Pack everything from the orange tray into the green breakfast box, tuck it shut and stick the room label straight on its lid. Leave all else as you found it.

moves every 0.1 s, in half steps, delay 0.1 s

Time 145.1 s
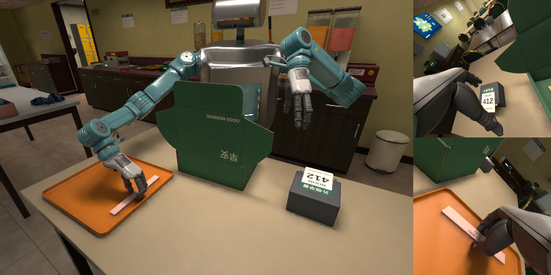C526 R438609376500600500588500452026t515525624i521566625m504567625e428561454 L562554391500600500503500600096t515512623i521394624m504394625e622547429

Rt500505500i500495500m500496500
Rt499500500i500495500m500496500
Rt500502500i500499500m499500500
Rt500507498i500497498m500500499
Rt500512497i499495498m500499499
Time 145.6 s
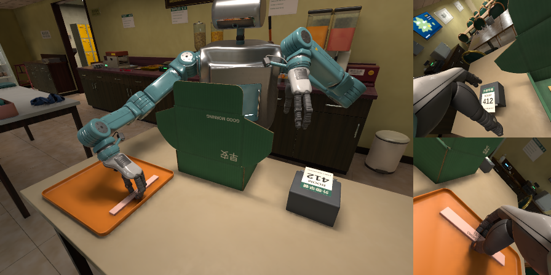C526 R438609376500600500588500452021t515526625i521562626m504563625e428561454 L562554391500600500503500600096t515512623i521394624m504394625e622547429

Rt501514497i499493498m500497499
R500500500
R500484500t501512497i500492498m500496499
R500464500
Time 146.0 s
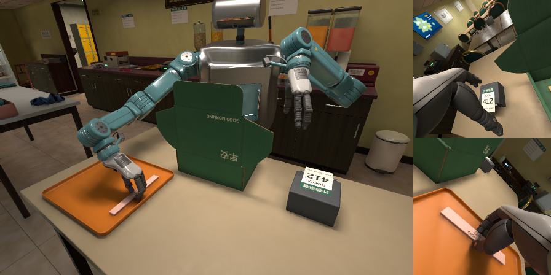C526 R438609376500600500588500452019t515528624i521562625m504563625e428561454 L562554391500600500503500600096t515512623i521394624m504394625e622547429

R500448500e485478499
R500448500e485476499
R500464500
R500484500
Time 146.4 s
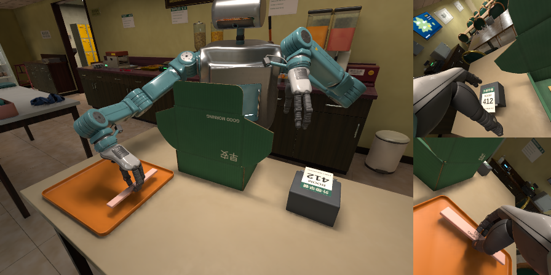C526 R438600376500600500588500452019t515529624i521562626m504563625e426558454 L562554391500600500503500600096t515512623i521394624m504394625e622547429

R500494500
hold
hold
hold
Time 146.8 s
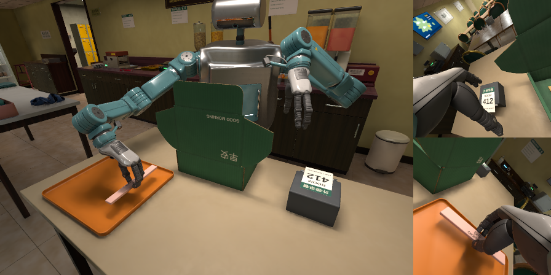C526 R438598376500600500588500452019t515529624i521562626m504563625e425557454 L562554391500600500503500600096t515512623i521394624m504394625e622547429

hold
Re488482501
Re478468505
Re478466505
Re483468503
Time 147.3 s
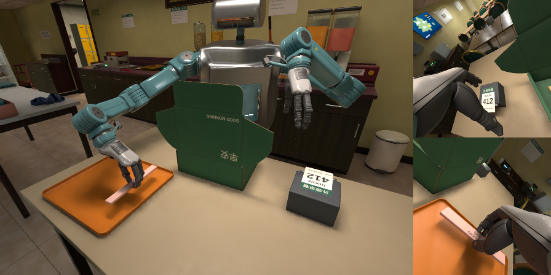C526 R438598376500600500588500452019t515529624i521562626m504563625e423554454 L562554391500600500503500600096t515512623i521394624m504394625e622547429

Re487468500
Re487468498
Re487468498
Re490468497
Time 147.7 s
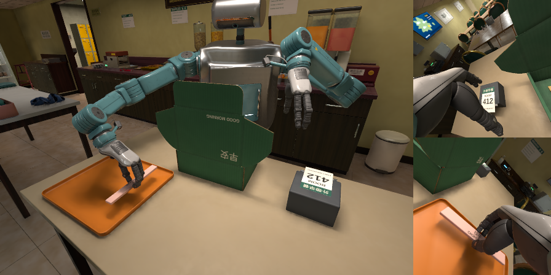C526 R438598376500600500588500452019t515529624i521562626m504563625e420547455 L562554391500600500503500600096t515512623i521394624m504394625e622547429

Re493468497
Re495470496
Re496470494
Re497470496
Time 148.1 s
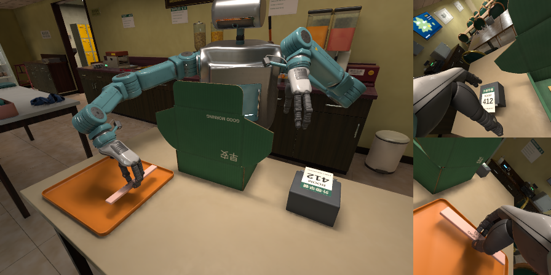C526 R438598376500600500588500452019t515529624i521562626m504563625e418540454 L562554391500600500503500600096t515512623i521394624m504394625e622547429

Re499470493
Re501470494
Re502472492
R498498519503502499500
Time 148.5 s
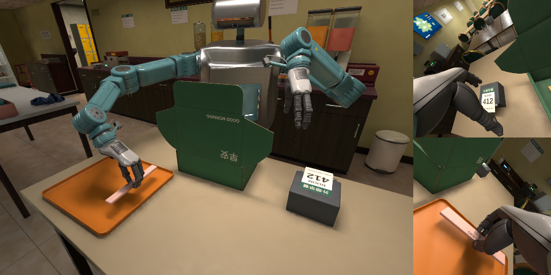C526 R438598376500600500588500452019t515529624i521562626m504563625e418534453 L562554391500600500503500600096t515512623i521394624m504394625e622547429

R492496549506504496500
R486492580510506494500
R483490599511508492500
R489484606511508492500
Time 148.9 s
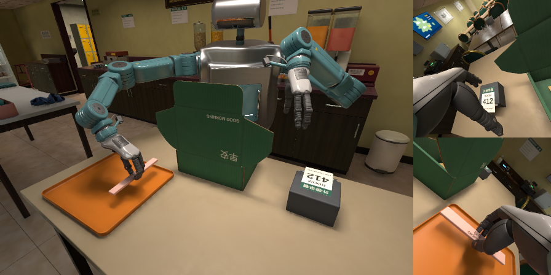C526 R436597388503600505586500449019t515529624i521562626m504563625e412531461 L562554391500600500503500600096t515512623i521394624m504394625e622547428

R492480607510508494500
R499474606509506495500
R506468607509506495500
R514462605507506495500
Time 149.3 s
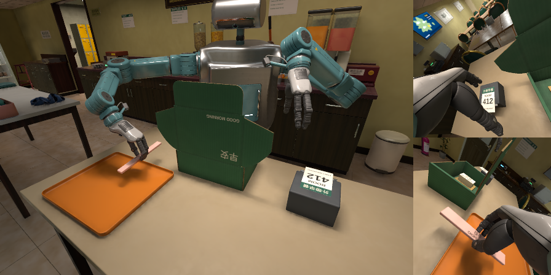C526 R436592410507599510583500444019t515529624i521562626m504563625e403529482 L562554391500600500503500600096t515512623i521394624m504394625e622547428

R520458601506504496500
R530454594504504497500e498504595
R539450590504504497500e504512589 Le498502499
R554452575504508495500
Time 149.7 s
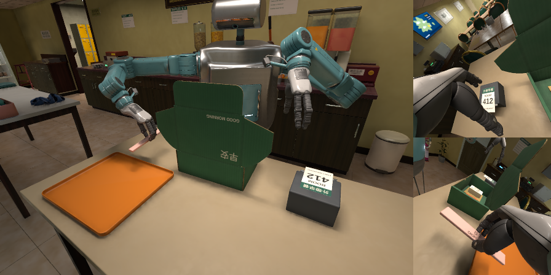C526 R441583431510599513581500441019t515529624i521562626m504563625e401529504 L562554391500600500503500600096t515512623i521394624m504394625e622547428

R574454558508512493500
R590466530512518490500
R599478497513524486500
R601490471513526486500
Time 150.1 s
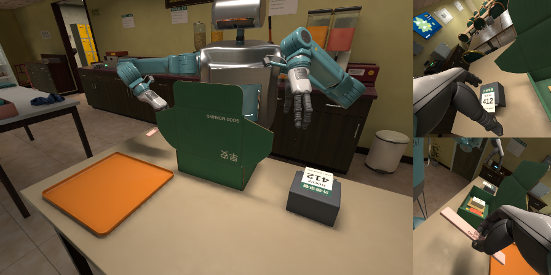C526 R457575441516597517574499432019t515529624i521562626m504563625e402530514 L562554391500600500503500600096t515512623i521394624m504394625e622547428

R599496457511526486500
R600500451511528487500
R599502448510528489500
R594504444506530496500e516486385
